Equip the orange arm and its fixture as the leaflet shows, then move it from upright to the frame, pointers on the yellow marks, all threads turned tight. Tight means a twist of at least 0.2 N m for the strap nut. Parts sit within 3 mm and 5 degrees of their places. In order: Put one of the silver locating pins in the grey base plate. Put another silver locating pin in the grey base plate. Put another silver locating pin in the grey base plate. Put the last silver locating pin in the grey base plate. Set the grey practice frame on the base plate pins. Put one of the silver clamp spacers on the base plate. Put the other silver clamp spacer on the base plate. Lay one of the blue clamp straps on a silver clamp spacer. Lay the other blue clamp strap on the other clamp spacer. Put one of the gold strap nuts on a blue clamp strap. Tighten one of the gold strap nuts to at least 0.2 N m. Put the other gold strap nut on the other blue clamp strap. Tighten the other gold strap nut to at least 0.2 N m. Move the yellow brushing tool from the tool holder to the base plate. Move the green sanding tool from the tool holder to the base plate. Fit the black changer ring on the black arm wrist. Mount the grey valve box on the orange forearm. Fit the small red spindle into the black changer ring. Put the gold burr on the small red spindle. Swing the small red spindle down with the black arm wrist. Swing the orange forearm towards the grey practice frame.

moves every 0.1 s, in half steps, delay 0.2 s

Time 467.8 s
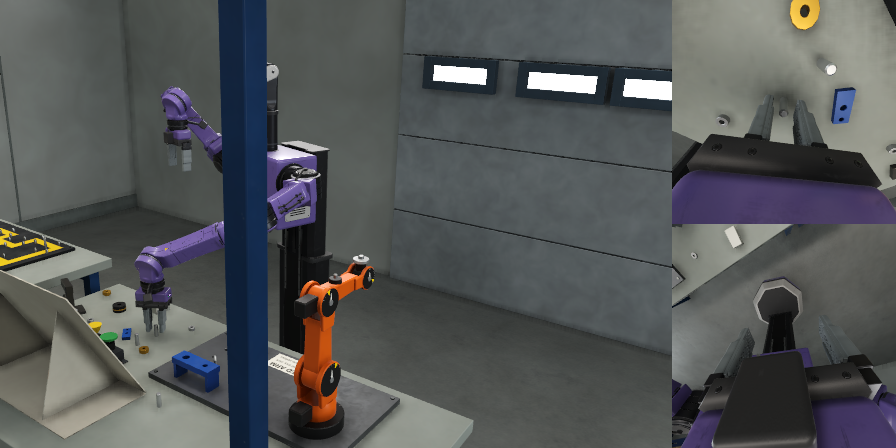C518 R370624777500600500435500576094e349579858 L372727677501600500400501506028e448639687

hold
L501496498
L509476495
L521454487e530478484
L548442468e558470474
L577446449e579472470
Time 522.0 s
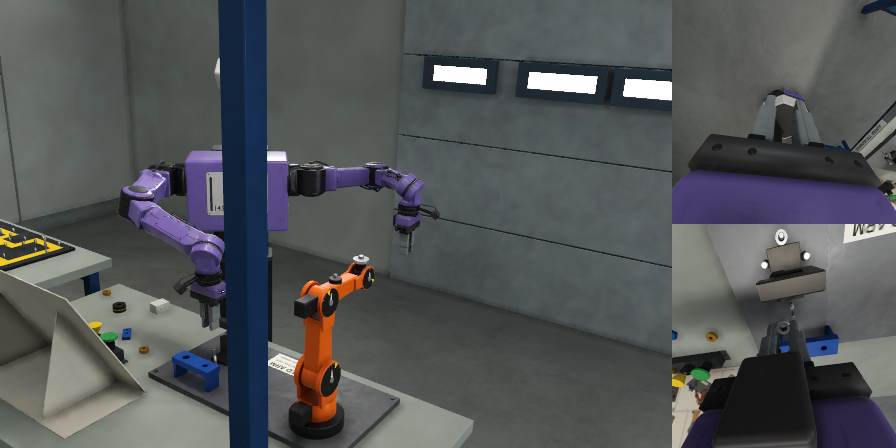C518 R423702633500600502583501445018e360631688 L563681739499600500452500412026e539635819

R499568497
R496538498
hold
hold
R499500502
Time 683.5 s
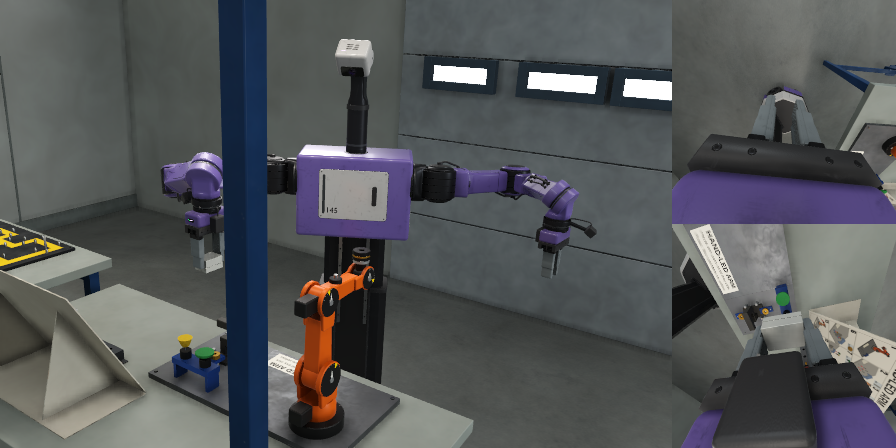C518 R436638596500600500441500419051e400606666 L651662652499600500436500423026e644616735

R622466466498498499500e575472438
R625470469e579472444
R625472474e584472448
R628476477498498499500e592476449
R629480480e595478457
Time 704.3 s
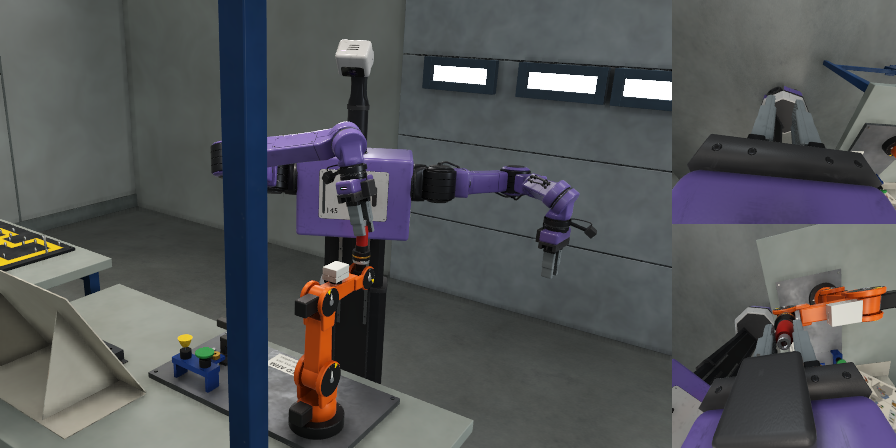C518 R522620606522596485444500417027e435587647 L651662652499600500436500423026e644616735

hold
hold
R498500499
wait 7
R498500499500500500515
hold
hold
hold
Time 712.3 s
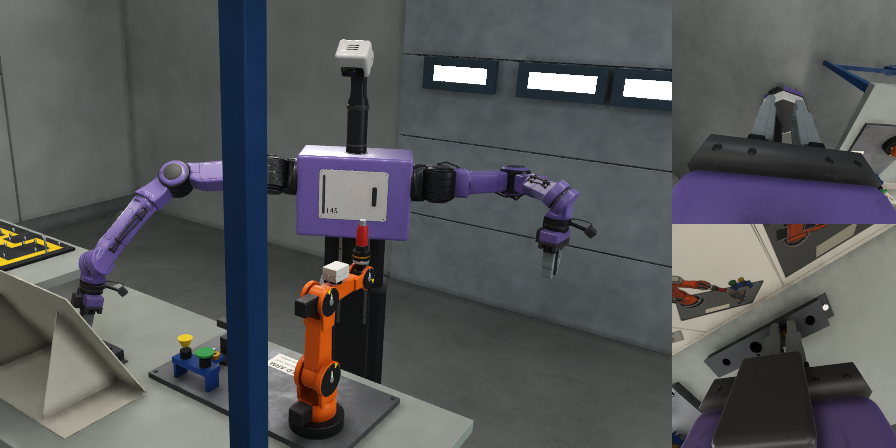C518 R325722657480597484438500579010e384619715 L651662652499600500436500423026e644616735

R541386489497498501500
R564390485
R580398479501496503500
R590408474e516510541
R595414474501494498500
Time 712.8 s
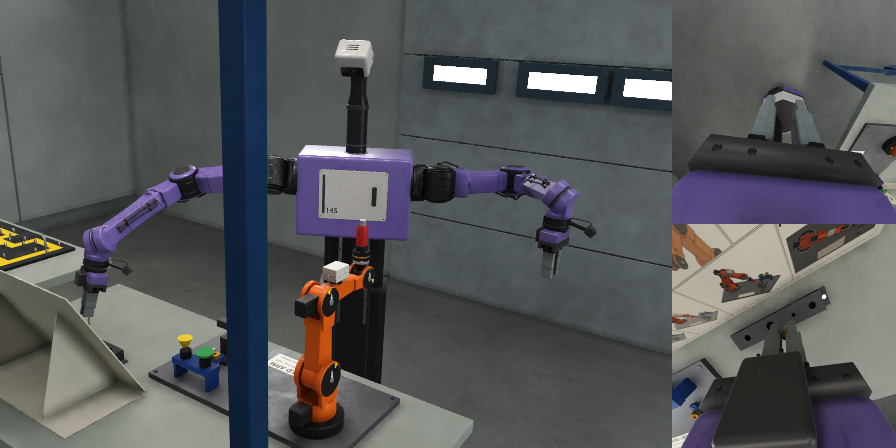C518 R333700655480596483437501578011e388625734 L651662652499600500436500423026e644616735

R598418473
R602420473501494498500
R605422472
R606424472503494499500
R606426472503494499500
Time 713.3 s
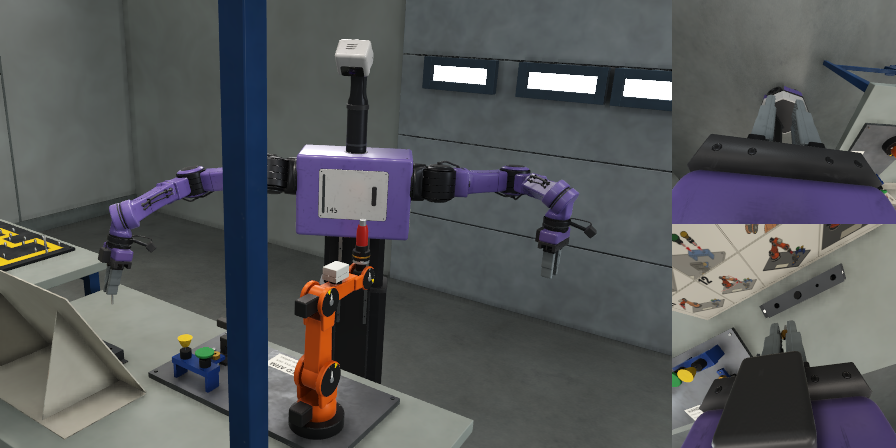C518 R355681649480596482434500576011e390625739 L651662652499600500436500423026e644616735

R607428470501494498500
R608428469501494498500
R607428470501494498500
R610428469
R610430469501494498500
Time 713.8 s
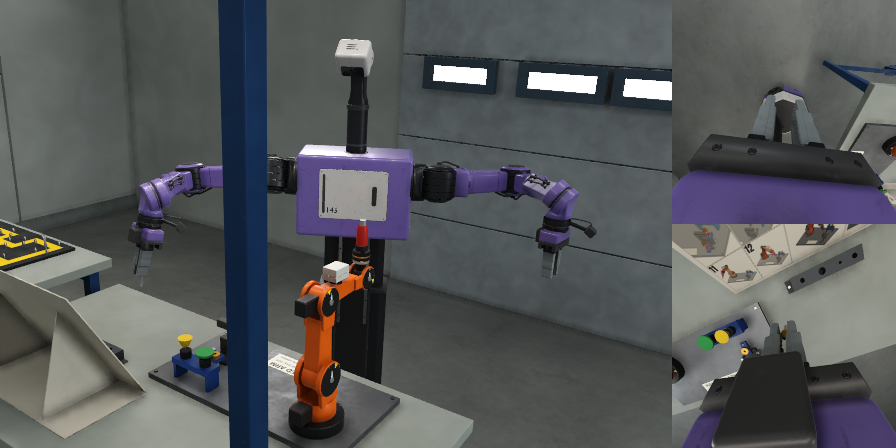C518 R378664643481596482432500573011e388621735 L651662652499600500436500423026e644616735

R612432470
R611432472500494500500
R612432470500494500500
R612434470
R612434470501494498500
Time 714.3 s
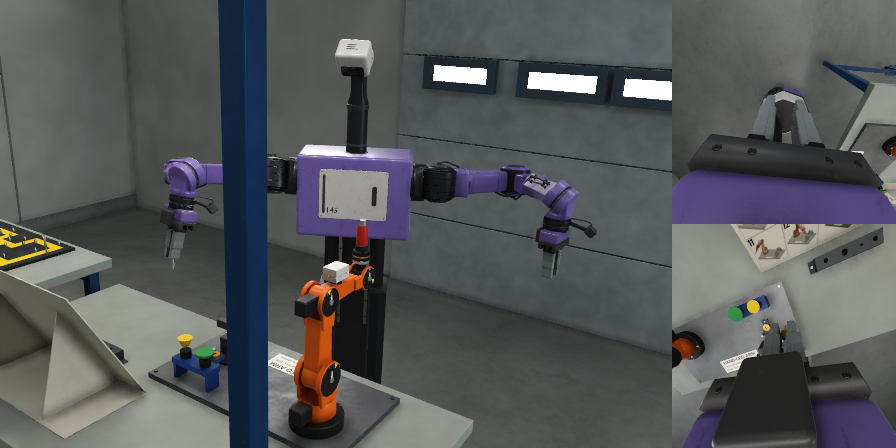C518 R402649636482596481429500570011e384614721 L651662652499600500436500423026e644616735

R612436470
R612436470501494498500
R614436471500494500500
R614436471500494500500
R614438471500494500500
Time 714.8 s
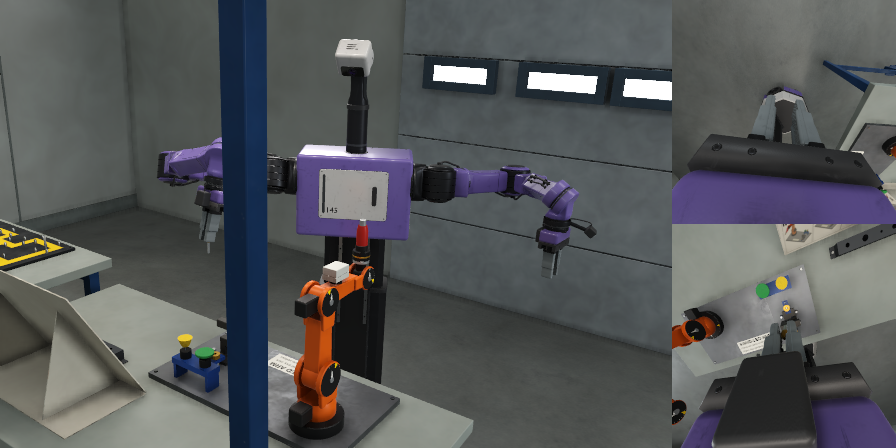C518 R425635630482597481427500568011e384606704 L651662652499600500436500423026e644616735

R612440470
R612440468501494498500e560432412
R612440468e568434418
R614442469499494497500e575438423
R616442470498494499500e583438430
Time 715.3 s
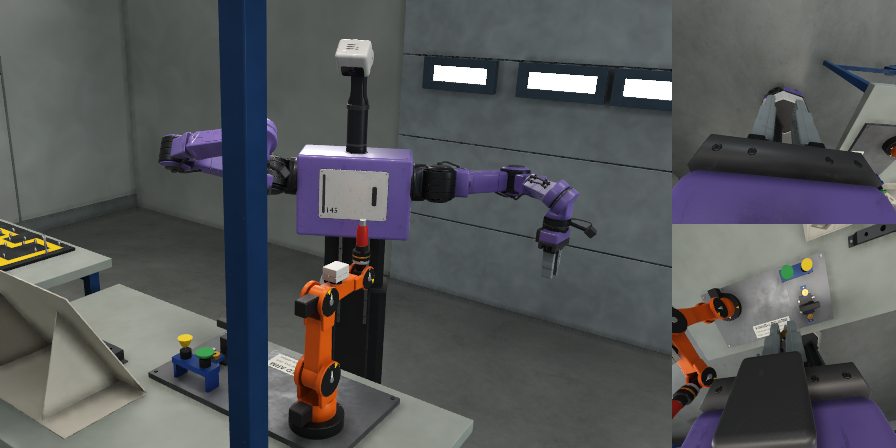C518 R453620623483597481423499564011e397587678 L651662652499600500436500423026e644616735

R616444470498494499500e589436441
R616446470498494499500e597438449
R617448468e601444455
R617450468499494497500e606454457
R618452466499494497500e612456468
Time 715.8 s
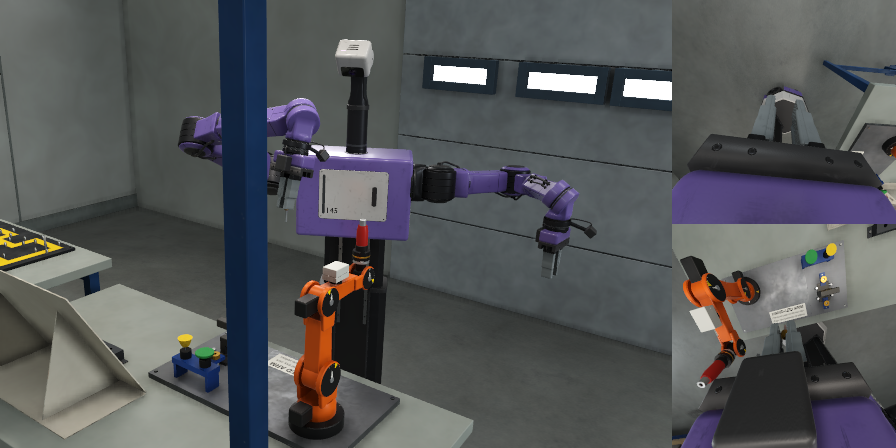C518 R479607616483597480421499561011e418573664 L651662652499600500436500423026e644616735

R620456467498494499500e619456479
R620460467498494499500e624466482
R620472467498494499500e623484479
R615488467499494497500e615502478
R584518474e578516478
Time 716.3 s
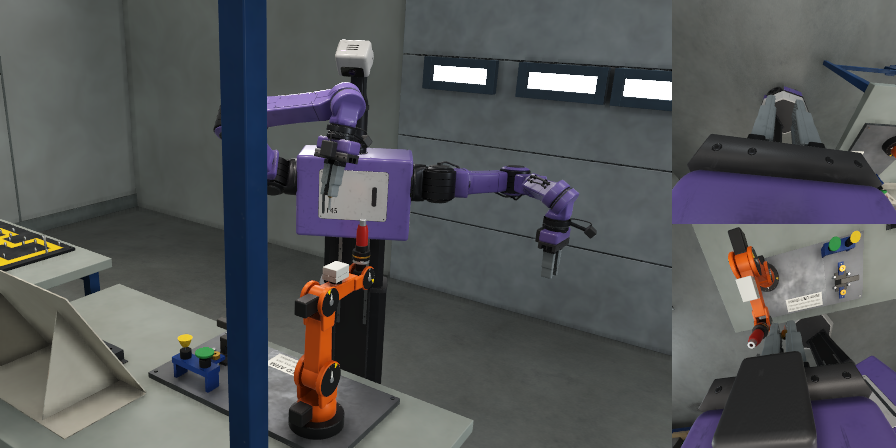C518 R506597609484597480419499558011e445564658 L651662652499600500436500423026e644616735

R548538483498496499500e536522480
R516536493
hold
hold
hold
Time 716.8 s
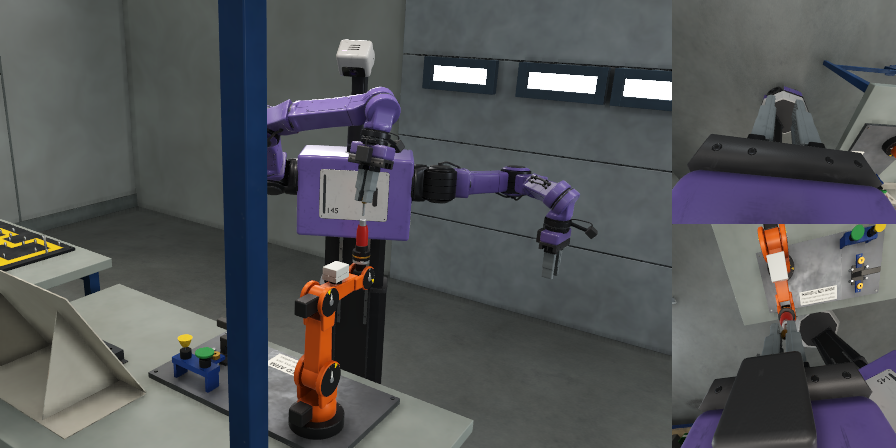C518 R520602605485597479417499556011e456567655 L651662652499600500436500423026e644616735

hold
R501500498
hold
hold
hold
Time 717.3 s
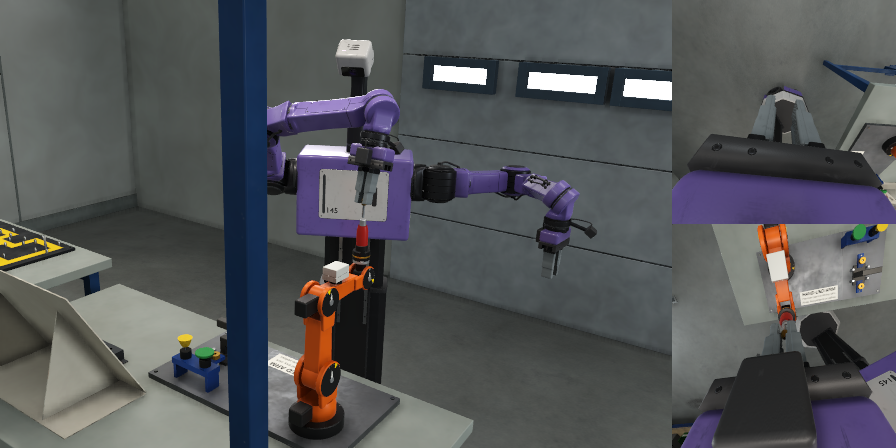C518 R520602605485597479417500556011e456567655 L651662652499600500436500423026e644616735

hold
hold
hold
R498504504
R497508503499500497500
R497510503
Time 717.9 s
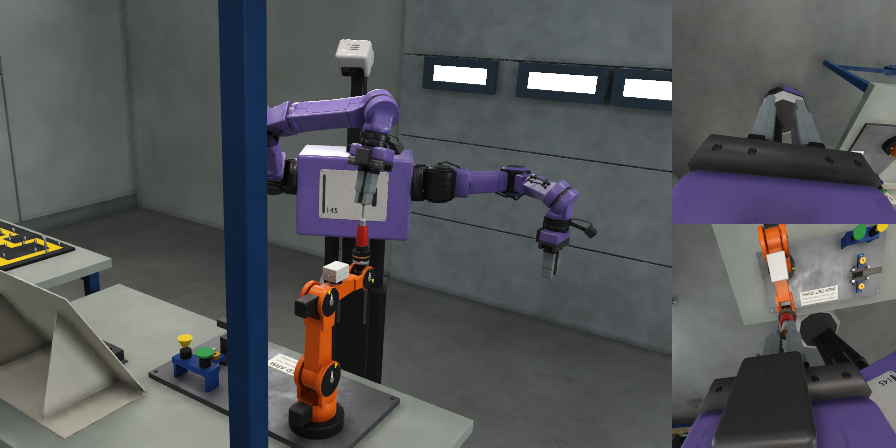C518 R520602605485597479417500556011e456567655 L651662652499600500436500423026e644616735

R499512502
R500514500
R500516500
R500500500
hold
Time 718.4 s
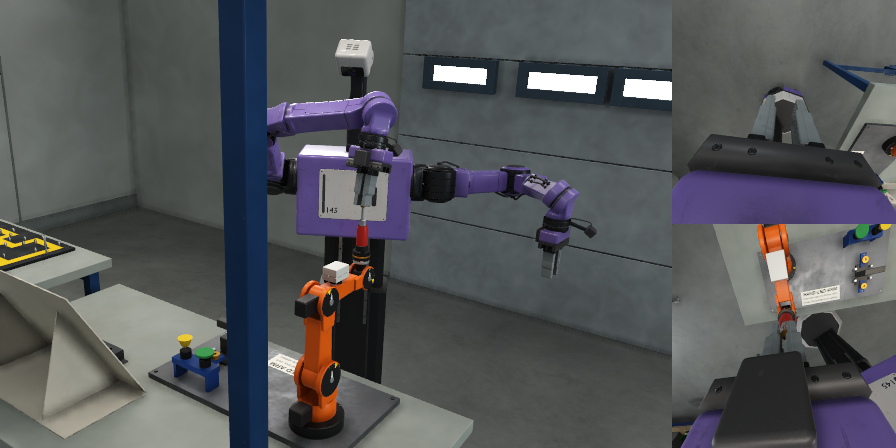C518 R520603606486596478417501556011e454567655 L651662652499600500436499423026e644616735

hold
hold
hold
hold
hold
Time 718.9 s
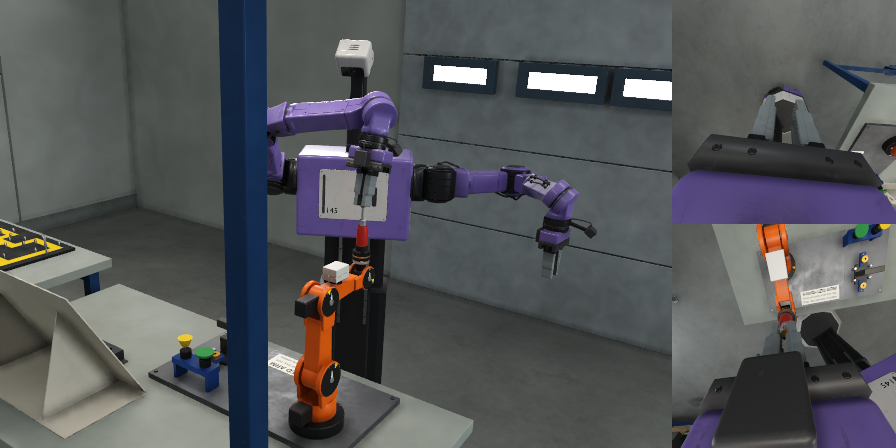C518 R520603605486597478417501556011e454567655 L651662652499600500436500423026e644616735

R500504500
R500508500
R500512500
R498514499
R498514499
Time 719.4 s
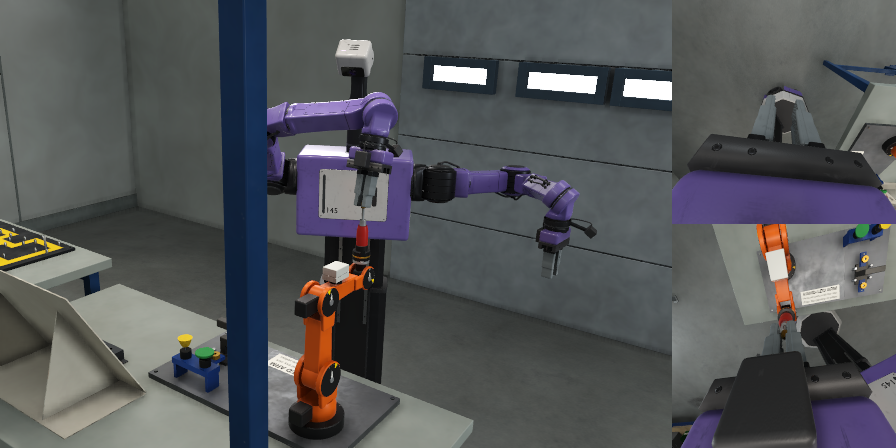C518 R520604605486597478417501556011e454568655 L651662652499600500436500423026e644616735

R500514500
hold
hold
hold
R498504499
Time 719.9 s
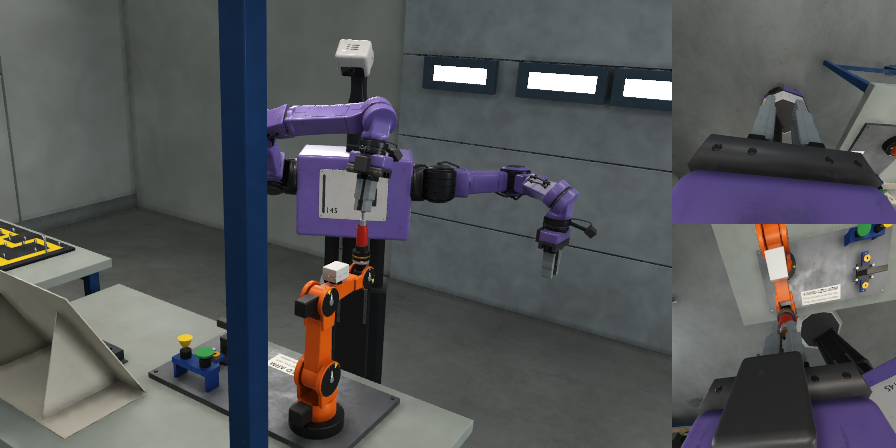C518 R520606605486597478417501556011e453568654 L651662652499600500436500423026e644616735

R498508499
R498514499
R500518500
R498522499
R498522499
R498522499
Re497514490
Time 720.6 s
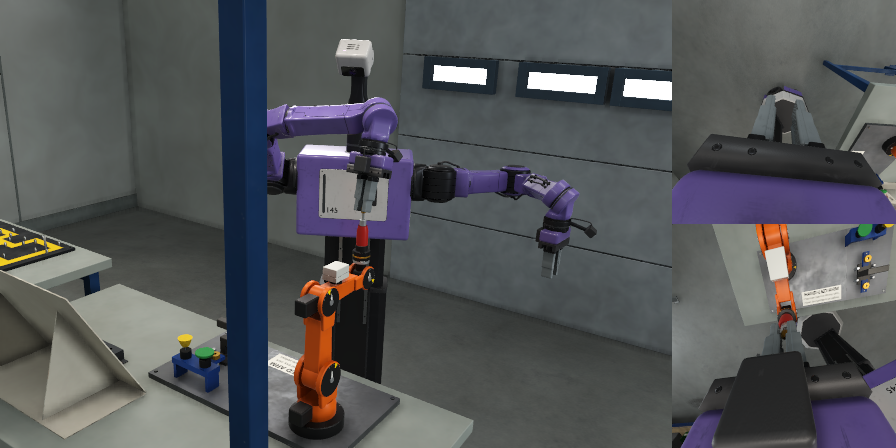C518 R520606606487596477417502556011e453568654 L651662652499600500436499423026e644616735

hold
hold
R497510497
R497502497
R497500497
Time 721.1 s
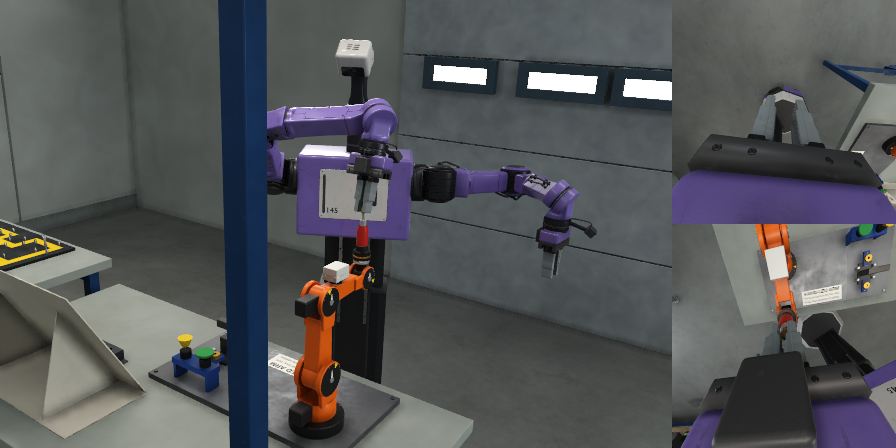C518 R520607606487597477417502556011e453569653 L651662652499600500436499423026e644616735

hold
R496500498499500502500
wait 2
R496498498
R496496498
hold
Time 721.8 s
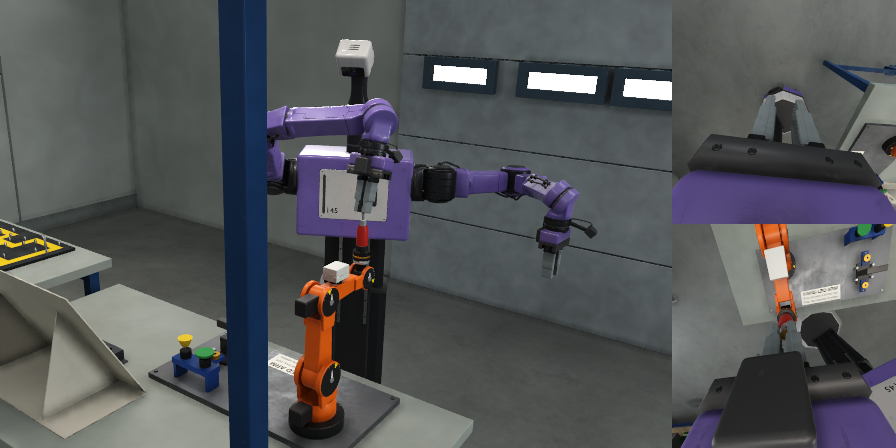C518 R520607606486597479417500556011e453569654 L651662652499600500436500423026e644616735

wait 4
R498500499500500500500
hold
hold
hold
R498500499500500500540
R498500499500500500540
R497500501500500500536
R499500502
R499504502503500499500
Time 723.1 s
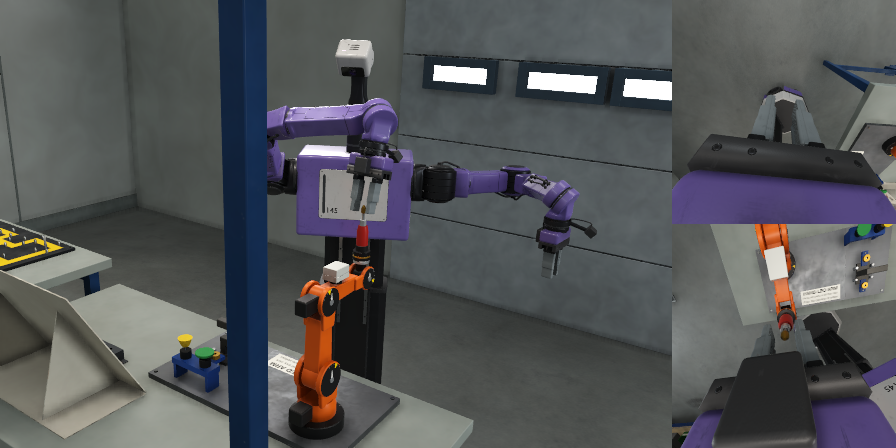C518 R520607605486597479417500556052e453569654 L651662652499600500436500423026e644616735

R502516501509500495500
R502534501518500488500
R504558502528500479500e479544472
R505568504533500477500e474554468
R503564503527498483500e479550472
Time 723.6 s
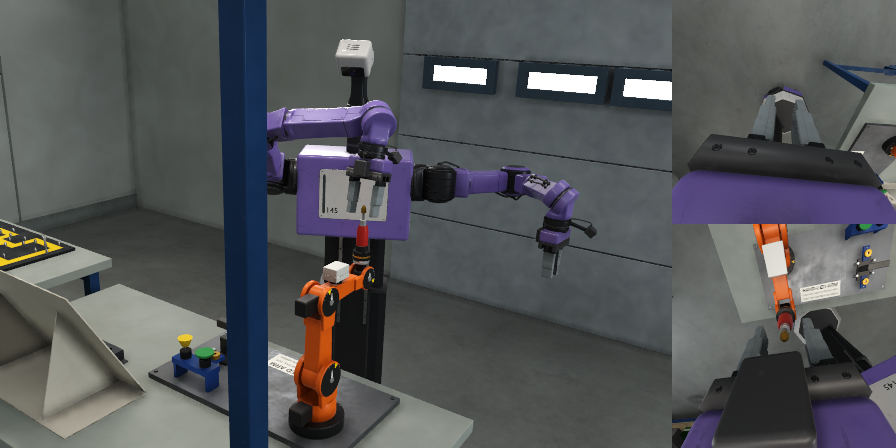C518 R520611606490598485417500556052e451572651 L651662652499600500436499423026e644616735

R501544503515500491460e487532484
R501524503505500498460
R502508505501500498460
hold
R502504505
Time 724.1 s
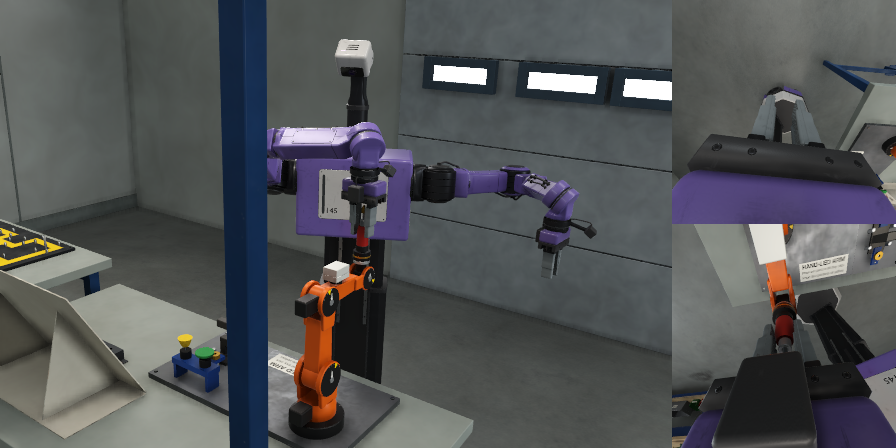C518 R521621606500600500417500556027e449579648 L651662652499600500436500423026e644616735

R505504509
R510504517500500500500
R516506528
R522508535
R526512541500498500500
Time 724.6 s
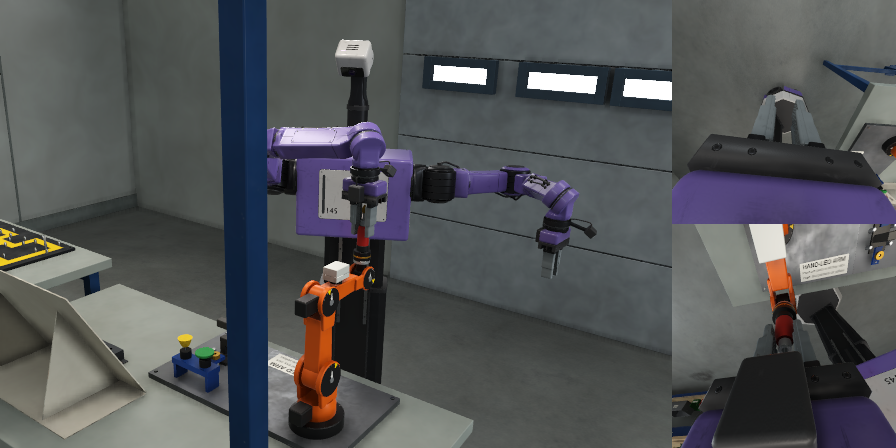C518 R521621607500600499417501556027e449578648 L651662652499600500436500423026e644616735

R526516541499498502500e507500499
R527520544e508502497
R526522541
R525526540502500501500
R523528538
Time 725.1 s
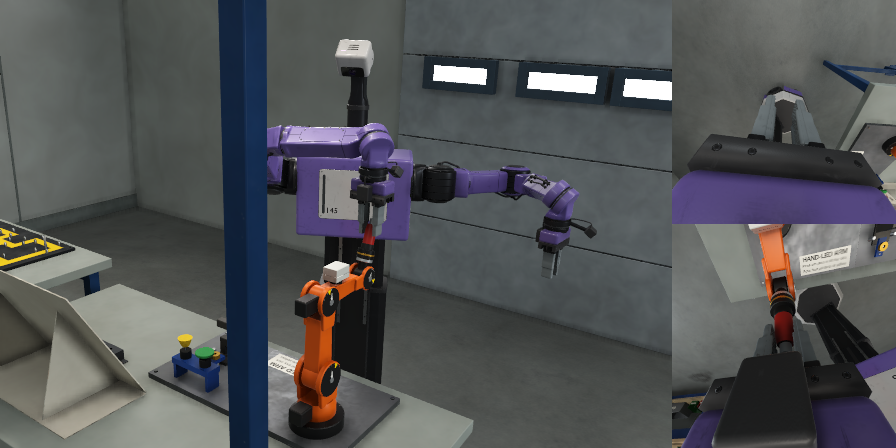C518 R527624615499600497417501556027e450577648 L651662652499600500436500423026e644616735

R522532535500500500500
R521534534
R519538532499498502500e509514493
R518540529
R516544528
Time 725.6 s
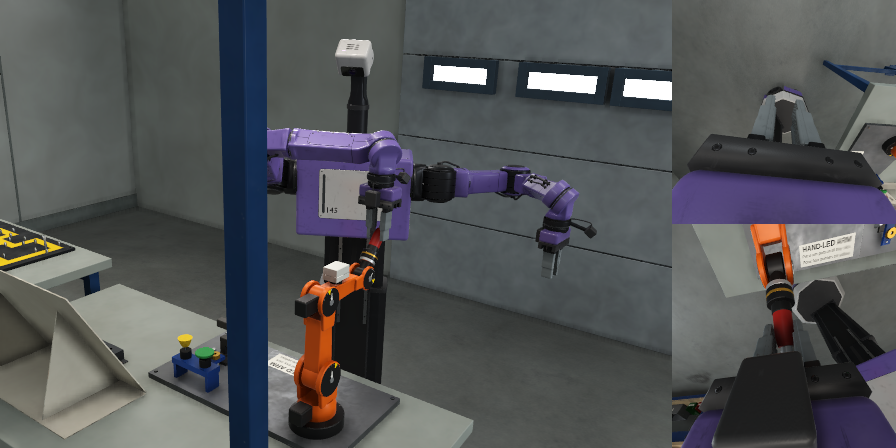C518 R532630622499600496417501556027e452578648 L651662652499600500436500423026e644616735

R514544523500500500500
R513546521
R510546517e506522490
R508550516502500501500e507526488
R505552513e505526487
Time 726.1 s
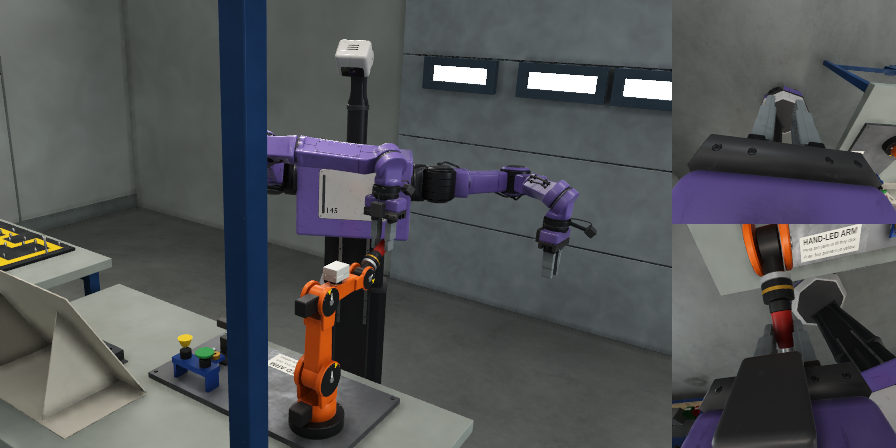C518 R535639627498600494417501556027e454580647 L651662652499600500436500423026e644616735

R505552509e505524489
R502552505502498501500e505526489
R499552502e505526489
R498552499e502526490
R495552496502500501500e500528489
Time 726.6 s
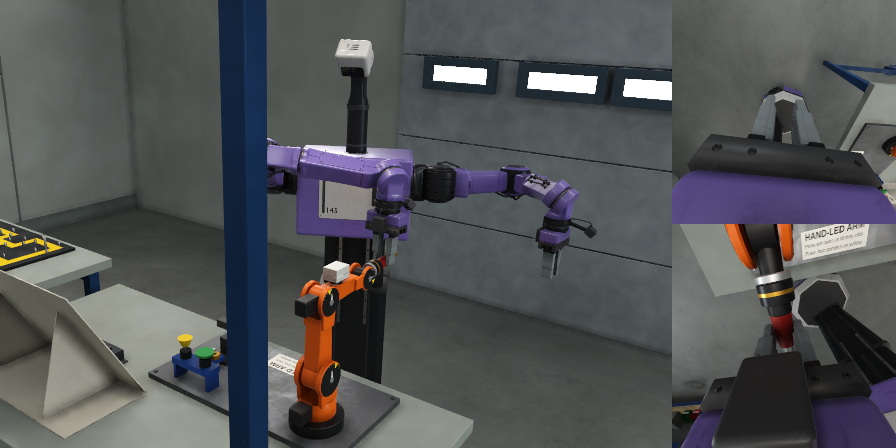C518 R536649629497600493417501555027e455585644 L651662652499600500436500423026e644616735

R494550493e497528490
R492548493502500501500e497528490
R492542493502500501500e497524492
R492534493e496520494
R495524496e498516495
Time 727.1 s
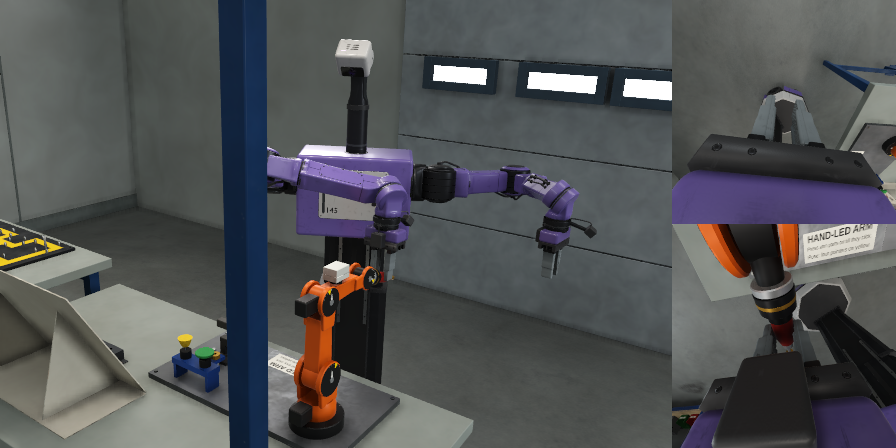C518 R535659627496600492417501555027e455590643 L651662652499600500436500423026e644616735

R496516498
R499510502
hold
hold
hold
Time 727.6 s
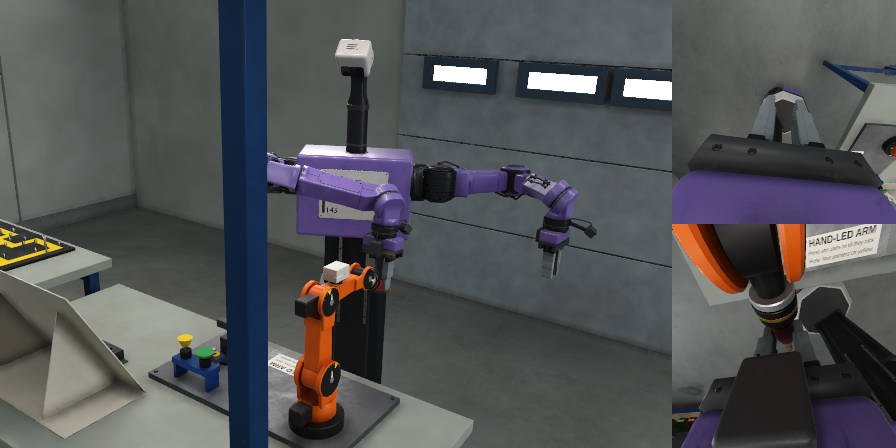C518 R534662626495600491417501555027e455592642 L651662652499600500436500423026e644616735

hold
hold
R500500500500500500500
hold
hold
hold
R500500500500500500525
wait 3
R500494500
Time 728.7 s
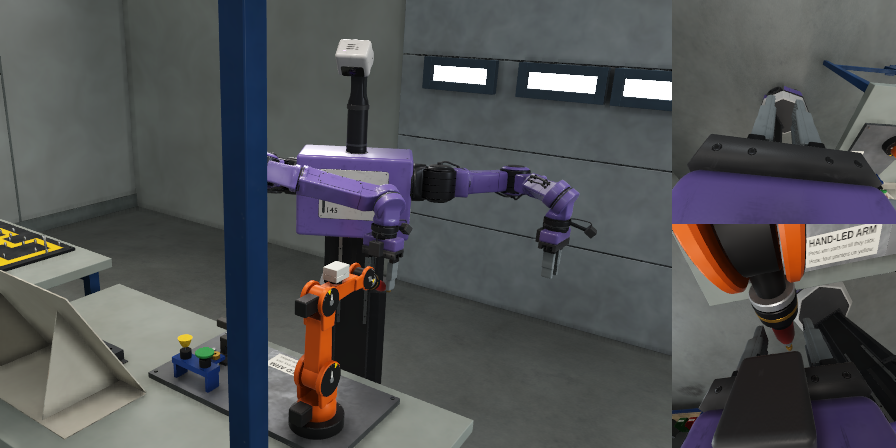C518 R534662626495600491417501555052e455591642 L651662652499600500436500423026e644616735

R499474502503500499500
R498448499504500500526e493478508
R490420487505500498500e485470511
R479406472506500496500e476470512
R466408451509502493500e468476510
R457420437514500493500e465490507
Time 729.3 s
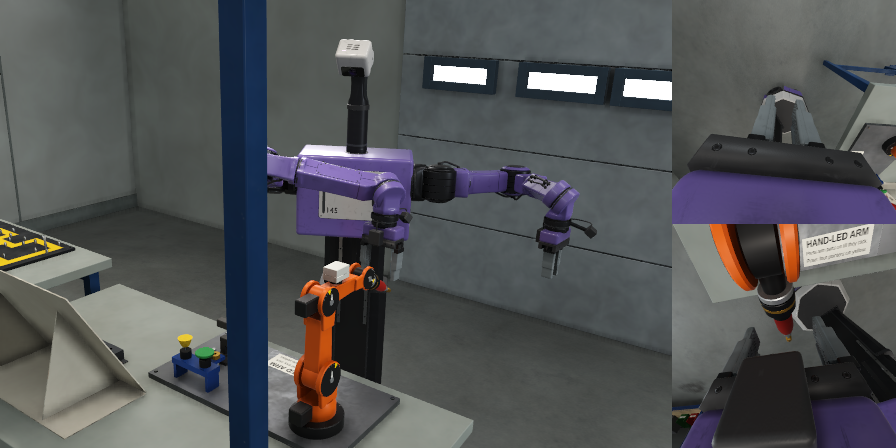C518 R533650624497600494417501555078e452587644 L651662652499600500436499423026e644616735

R449440425516500492500e469504502
R450460426515500491500e475512498
R462490441512502492500e483520495
R477516462509500495500
R488536482505500498500
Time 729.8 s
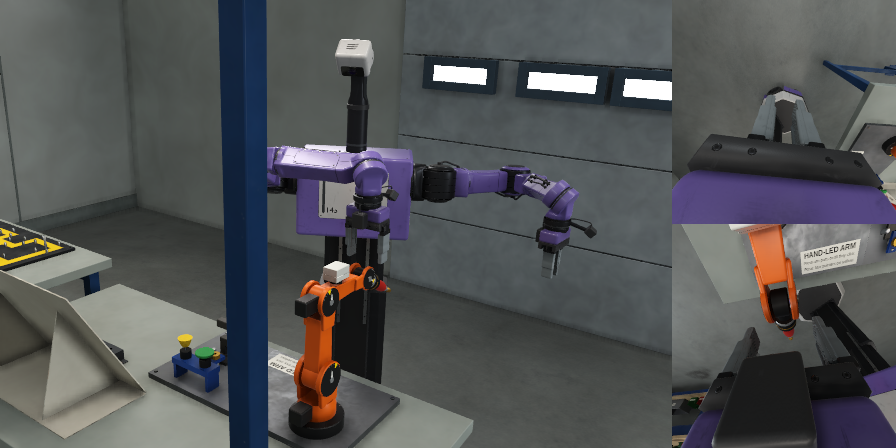C518 R523638609504600505417501556078e446587644 L651662652499600500436500423026e644616735

R496544494
R498550499
R499552502e492530493
R499544502
R500534500
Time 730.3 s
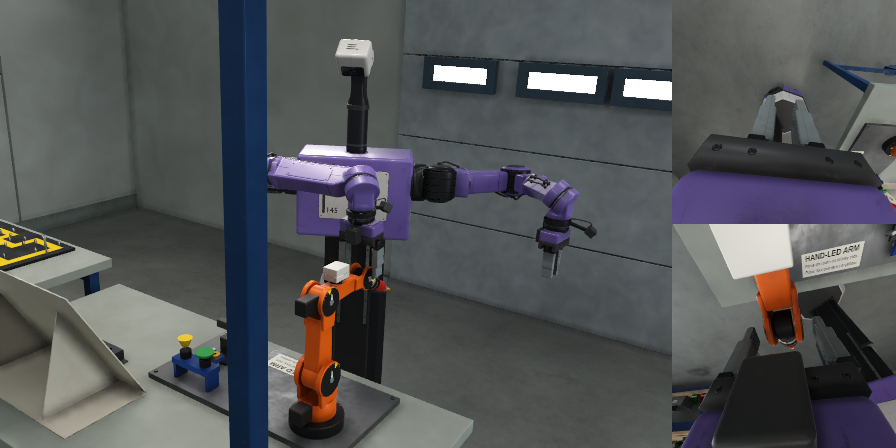C518 R521646607505600507417500556078e445591643 L651662652499600500436500423026e644616735

R500520500
R500512500
hold
R500502500
R500500500500500500460
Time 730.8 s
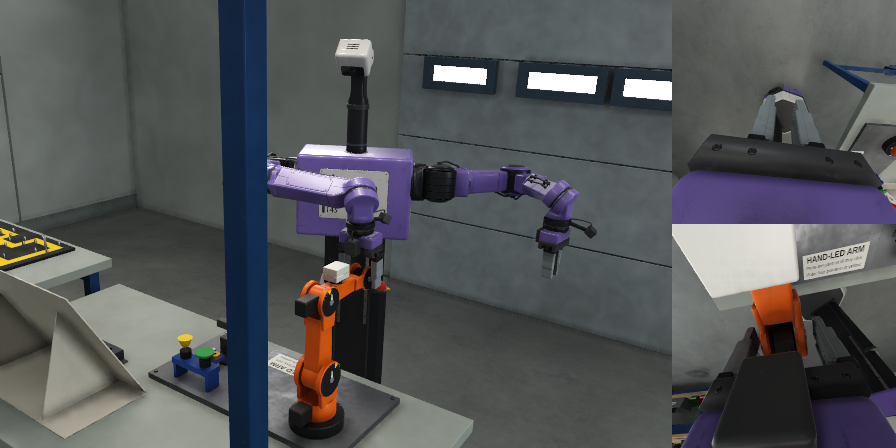C518 R521652607505600507417500556078e444595642 L651662652499600500436500423026e644616735

R500500500500500500460
R500500500500500500460
R500500500500500500460
R500500500500500500490
R500500500500500500490
R500500500500500500490
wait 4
R497504507497496501500
R495508513495492502500
R491518527490486504500
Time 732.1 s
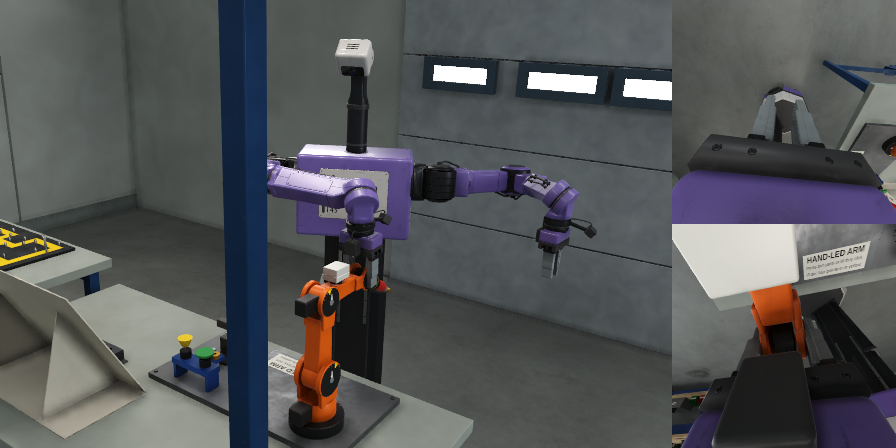C518 R521652607505600507417500556052e444595642 L651662652499600500436500423026e644616735

R489528539485482509500
R484540550481478509500e474506505
R481544553480476511500e472512504
R477546551480476511500
R473546550481476509500
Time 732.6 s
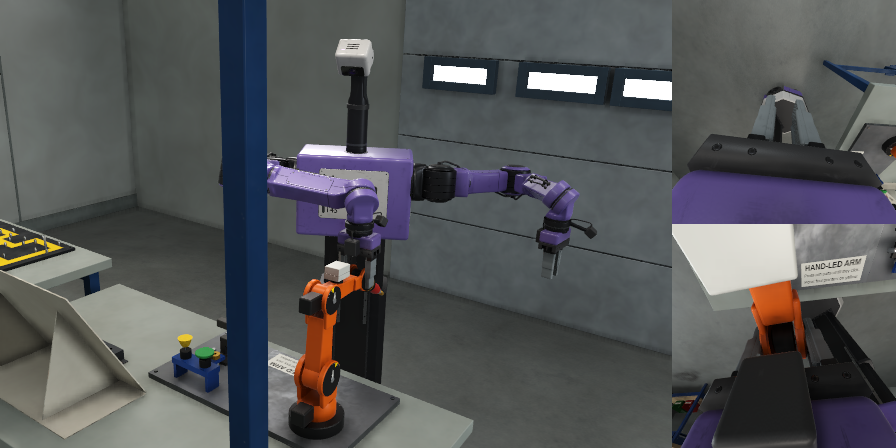C518 R519655611501600499412501548053e441594643 L651662652499600500436500423026e644616735

R468548547479474509500
R464550546479474509500
R459550542480474507500e464520509
R455550540480474507500e461526510
R453554537480474507500e454532511
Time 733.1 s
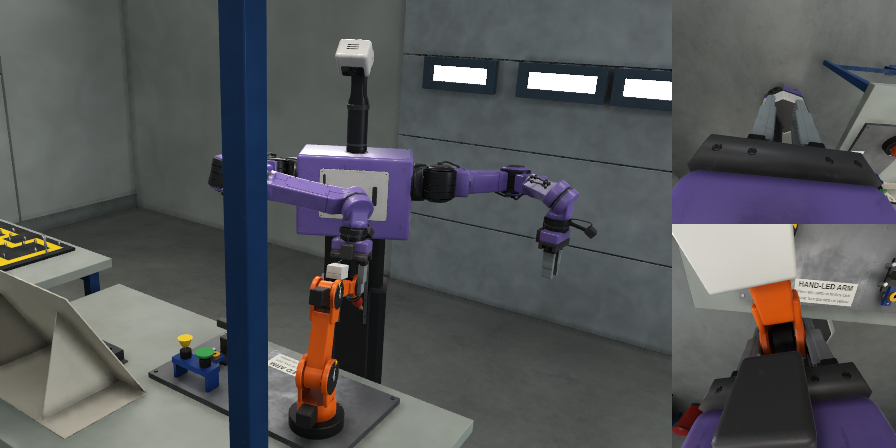C518 R513666621495598479404501528053e432597645 L651662652499600500436499423026e644616735

R450554533478474506500e455532514
R446550527479474504500e446534521
R441546523481472503500
R442534520490472503500
R444520516499474502500
